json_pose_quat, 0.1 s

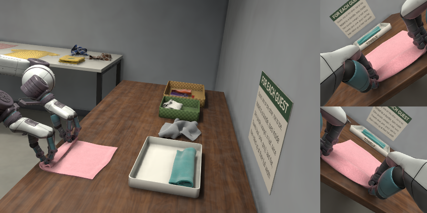R 730 -14 827, 22 -1 -97, 97 5 22, 0, tips 22 45 154, 30 65 156, 5 63 154. L 735 165 826, 22 -1 -97, -97 9 -22, 0, tips 21 -44 154, 30 -63 155, 5 -63 153. Base. Camera 1219 -923 1402, -10 94 -33, 99 14 9
{"right": {"position": [0.730, -0.014, 0.827], "rotation": [0.084, 0.686, 0.719, 0.074], "gripper": 0.000, "thumb": [0.022, 0.045, 0.154], "index": [0.030, 0.065, 0.156], "middle": [0.005, 0.063, 0.154]}, "left": {"position": [0.735, 0.165, 0.826], "rotation": [0.081, -0.669, 0.735, -0.077], "gripper": 0.000, "thumb": [0.021, -0.044, 0.154], "index": [0.030, -0.063, 0.155], "middle": [0.005, -0.063, 0.153]}, "base": [0.000, 0.000, 0.000]}

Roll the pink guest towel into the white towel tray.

{"right": {"position": [0.731, -0.015, 0.827], "rotation": [0.078, 0.687, 0.720, 0.068], "thumb": [0.023, 0.061, 0.149], "index": [0.029, 0.053, 0.151], "middle": [0.006, 0.058, 0.152]}, "left": {"position": [0.736, 0.165, 0.826], "rotation": [0.075, -0.670, 0.735, -0.072], "thumb": [0.023, -0.062, 0.149], "index": [0.029, -0.054, 0.151], "middle": [0.006, -0.060, 0.153]}}
